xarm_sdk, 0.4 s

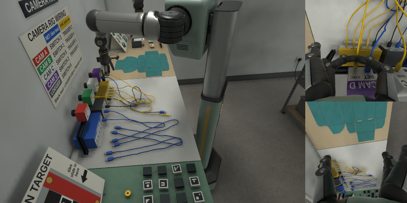R 515 -278 336, 0 1 -100, -91 -42 0, 126, tips 0 -76 145, 23 102 129, 0 74 147, -23 102 129. L 591 88 165, -6 6 -100, -49 87 8, 0, tips 0 11 129, 23 -89 139, 0 -7 131, -23 -84 142. Base. Camera -209 936 791, 38 -69 -62, -90 -44 -5
right.set_servo_cartesian([515.5, -277.9, 336.5, 179.9, 0.5, -65.2])
right.set_gripper_position(850)
right.move_thumb(0.0, -76.2, 145.2)
right.move_index(23.0, 102.5, 128.9)
right.move_middle(0.0, 74.4, 146.9)
right.move_ring(-23.0, 102.3, 129.4)
left.set_servo_cartesian([591.0, 87.6, 164.6, 175.2, -1.0, -150.5])
left.set_gripper_position(0)
left.move_thumb(0.0, 10.6, 129.3)
left.move_index(23.0, -89.3, 139.4)
left.move_middle(0.0, -6.6, 131.4)
left.move_ring(-23.0, -84.4, 142.2)
base.move(0.0, 0.0, 0.0)

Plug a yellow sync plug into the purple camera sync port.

right.set_servo_cartesian([515.7, -278.1, 336.3, 179.9, 0.4, -65.2])
right.move_thumb(0.0, -76.0, 145.3)
right.move_index(23.0, 102.6, 128.8)
right.move_middle(0.0, 74.3, 146.9)
right.move_ring(-23.0, 102.6, 129.2)
left.set_servo_cartesian([595.7, 90.0, 165.5, 175.2, -0.9, -150.5])
left.move_thumb(0.0, 5.1, 125.8)
left.move_index(23.0, -83.4, 143.3)
left.move_middle(0.0, 1.9, 125.9)
left.move_ring(-23.0, -79.8, 144.5)
base.move(-0.1, 0.1, 0.0)
